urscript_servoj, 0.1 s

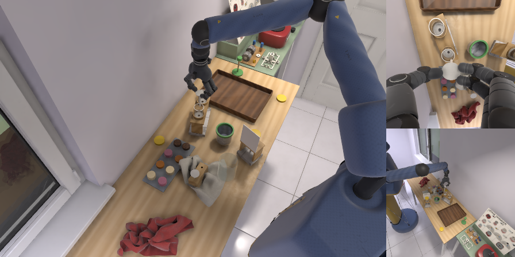R joints 117 22 -120 93 -70 25 -42, 828 -100 292, -1 1 -100, -94 -33 1, 29, tips 0 -27 159, 15 24 160, -15 24 160. Torso joints 794. Base. Camera 27 481 1294, 51 -34 -79, -56 -83 0
servoj([2.0426, 0.3913, -2.0934, 1.6162, -1.2189, 0.4286, -0.7258])
rq_move(207)
set_thumb([0.000, -0.027, 0.159])
set_index([0.015, 0.024, 0.160])
set_middle([-0.015, 0.024, 0.160])
set_torso([0.794])
set_base([0.000, 0.000, 0.0000])

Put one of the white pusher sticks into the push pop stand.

servoj([2.0392, 0.3885, -2.1046, 1.5906, -1.2165, 0.4262, -0.7573])
rq_move(231)
set_thumb([0.000, -0.022, 0.156])
set_index([0.015, 0.019, 0.158])
set_middle([-0.015, 0.020, 0.159])
set_base([0.000, 0.000, 0.0002])
